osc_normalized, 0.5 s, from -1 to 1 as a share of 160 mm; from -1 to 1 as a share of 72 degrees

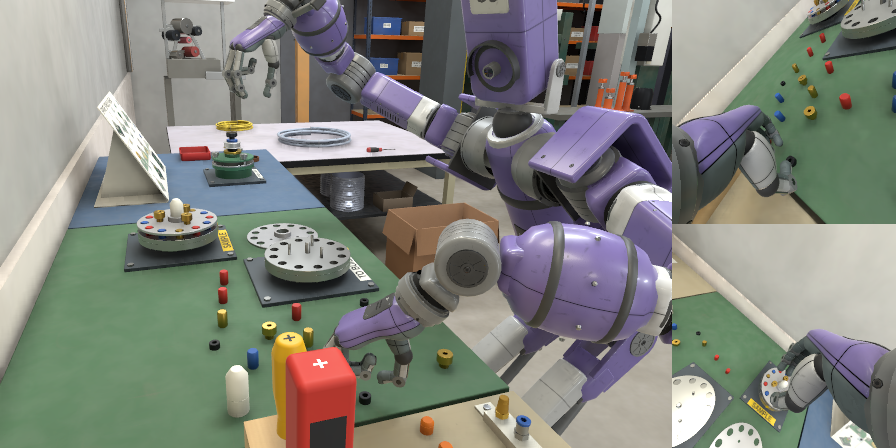R 556 -198 343, 0 0 -100, 98 20 0, 34, tips 15 22 124, 23 71 125, 6 71 125, -10 40 66. L 500 304 27, 0 0 -100, -87 50 0, 14, tips 17 -26 106, 17 -68 108, 6 -43 74, -10 -40 66. Base. Camera 702 799 436, -28 -90 -34, -96 29 2

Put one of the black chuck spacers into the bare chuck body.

[0.000, 0.000, 0.000, 0.000, 0.000, 0.000, 0.29, 0.000, 0.000, 0.000, 0.000, 0.000, 0.000, 0.000, 0.000, 0.000, 0.000, 0.000, 0.000, 0.016, 0.007, -0.169, -0.006, 0.001, 0.000, 0.88, -0.004, -0.035, 0.000, 0.012, 0.050, 0.002, 0.000, 0.000, 0.000, 0.000, 0.000, 0.000, 0.000, 0.000, 0.000]
